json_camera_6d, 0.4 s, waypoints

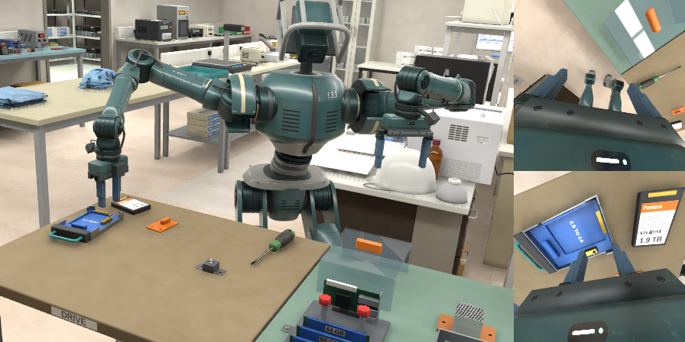R -412 81 1533, -6 95 30, 46 -24 85, 47. L 360 -21 1376, -6 95 31, -98 0 -21, 110. Base. Camera 640, 6 -95 -31
{"right": {"position": [-0.412, 0.081, 1.533], "rotation": [-0.883, -0.194, 0.427, 0.465, -0.241, 0.852], "gripper": 0.047}, "left": {"position": [0.360, -0.021, 1.376], "rotation": [0.205, 0.315, -0.927, -0.977, 0.005, -0.215], "gripper": 0.110}, "base": [0.000, 0.000, 0.000]}

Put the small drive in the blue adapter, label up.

{"right": {"position": [-0.356, 0.067, 1.617], "rotation": [-0.808, -0.232, 0.541, 0.585, -0.212, 0.783], "gripper": 0.088}, "left": {"position": [0.360, -0.021, 1.376], "rotation": [0.205, 0.314, -0.927, -0.977, 0.004, -0.215], "gripper": 0.110}, "base": [0.000, 0.000, 0.000]}
